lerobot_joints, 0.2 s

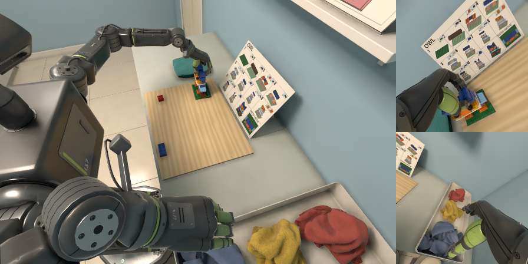R joints 3 124 27 128 -74 64 -128, 370 -261 414, 0 0 -100, 100 0 0, 96, tips 15 -12 123, 21 106 124, 4 106 125, -13 107 122, -28 104 102. L joints 69 77 -74 82 83 -48 7, 522 510 165, 0 -2 -100, -100 -2 0, 26, tips 15 -26 124, 24 -66 125, 7 -67 125, -10 -42 56, -22 -42 51. Torso joints 436. Base. Camera 377 -349 820, 7 59 -80, 99 -16 -3
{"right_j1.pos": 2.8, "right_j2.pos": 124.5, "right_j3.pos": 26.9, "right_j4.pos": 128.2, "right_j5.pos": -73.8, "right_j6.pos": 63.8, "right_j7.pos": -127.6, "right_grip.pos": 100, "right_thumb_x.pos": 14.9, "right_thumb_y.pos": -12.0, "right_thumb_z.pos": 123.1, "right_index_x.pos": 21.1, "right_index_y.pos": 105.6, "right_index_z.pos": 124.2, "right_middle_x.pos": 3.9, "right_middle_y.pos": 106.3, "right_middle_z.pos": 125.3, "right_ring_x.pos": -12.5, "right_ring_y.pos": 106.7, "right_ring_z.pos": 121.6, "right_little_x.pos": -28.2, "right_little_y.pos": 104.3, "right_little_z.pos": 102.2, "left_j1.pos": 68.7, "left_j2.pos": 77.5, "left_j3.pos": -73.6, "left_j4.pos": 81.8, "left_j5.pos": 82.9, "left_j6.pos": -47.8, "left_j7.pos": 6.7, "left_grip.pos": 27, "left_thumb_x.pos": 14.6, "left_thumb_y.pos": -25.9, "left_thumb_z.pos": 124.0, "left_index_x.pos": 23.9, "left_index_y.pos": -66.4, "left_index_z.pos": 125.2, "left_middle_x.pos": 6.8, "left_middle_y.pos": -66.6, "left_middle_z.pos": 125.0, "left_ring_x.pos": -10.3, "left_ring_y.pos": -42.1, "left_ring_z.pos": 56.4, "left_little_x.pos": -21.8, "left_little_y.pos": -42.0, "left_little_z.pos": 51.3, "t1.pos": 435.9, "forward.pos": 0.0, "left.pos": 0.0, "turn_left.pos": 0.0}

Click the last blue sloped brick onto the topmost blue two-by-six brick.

{"right_j1.pos": 2.8, "right_j2.pos": 124.5, "right_j3.pos": 26.9, "right_j4.pos": 128.2, "right_j5.pos": -73.8, "right_j6.pos": 63.8, "right_j7.pos": -127.6, "right_grip.pos": 100, "right_thumb_x.pos": 14.9, "right_thumb_y.pos": -12.0, "right_thumb_z.pos": 123.1, "right_index_x.pos": 21.1, "right_index_y.pos": 105.6, "right_index_z.pos": 124.2, "right_middle_x.pos": 3.9, "right_middle_y.pos": 106.3, "right_middle_z.pos": 125.3, "right_ring_x.pos": -12.6, "right_ring_y.pos": 106.7, "right_ring_z.pos": 121.6, "right_little_x.pos": -28.2, "right_little_y.pos": 104.3, "right_little_z.pos": 102.2, "left_j1.pos": 68.7, "left_j2.pos": 77.5, "left_j3.pos": -73.6, "left_j4.pos": 81.8, "left_j5.pos": 83.0, "left_j6.pos": -47.8, "left_j7.pos": 6.7, "left_grip.pos": 11, "left_thumb_x.pos": 18.0, "left_thumb_y.pos": -56.7, "left_thumb_z.pos": 112.3, "left_index_x.pos": 21.7, "left_index_y.pos": -50.3, "left_index_z.pos": 120.2, "left_middle_x.pos": 5.1, "left_middle_y.pos": -51.1, "left_middle_z.pos": 118.9, "left_ring_x.pos": -10.0, "left_ring_y.pos": -41.9, "left_ring_z.pos": 56.4, "left_little_x.pos": -21.2, "left_little_y.pos": -41.1, "left_little_z.pos": 52.0, "t1.pos": 436.0, "forward.pos": 0.0, "left.pos": -0.1, "turn_left.pos": 0.0}
